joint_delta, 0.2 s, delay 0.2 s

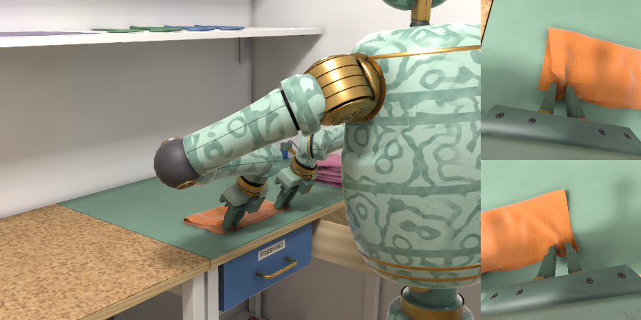R joints 71 20 -94 104 60 -96 113, 485 -27 819, 50 6 -86, 13 -99 1, 19. L joints 64 44 -89 121 57 -99 120, 456 173 818, 49 6 -87, 12 -99 0, 19. Torso joints 308. Base. Camera -598 1001 1312, 75 -61 -24, -63 -78 0

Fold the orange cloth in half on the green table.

R500512501506498506493511 L497514500504492513490511 B500500500
